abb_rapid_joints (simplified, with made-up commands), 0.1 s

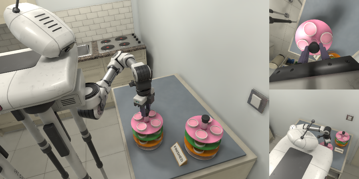R joints -59 101 60 140 59 100 143, 499 -65 232, 0 0 -100, 76 65 0, 34. Torso joints 686. Base. Camera 363 -662 808, 13 81 -58, 97 -23 -11
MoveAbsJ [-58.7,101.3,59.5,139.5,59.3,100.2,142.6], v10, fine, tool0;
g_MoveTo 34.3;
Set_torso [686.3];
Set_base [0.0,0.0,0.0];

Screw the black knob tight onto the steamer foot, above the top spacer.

MoveAbsJ [-58.5,101.4,59.5,139.6,59.2,100.2,142.7], v10, fine, tool0;
g_MoveTo 65.4;
